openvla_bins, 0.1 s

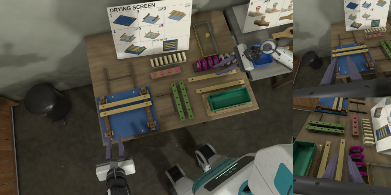R 376 -147 1100, -64 31 70, -19 -95 24, 30. L -130 175 849, -15 -52 84, 98 -22 5, 31. Base. Camera 1921, -1 -25 -97

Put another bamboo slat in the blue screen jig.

127 130 137 128 128 128 59 128 128 128 128 128 128 62 128 128 128
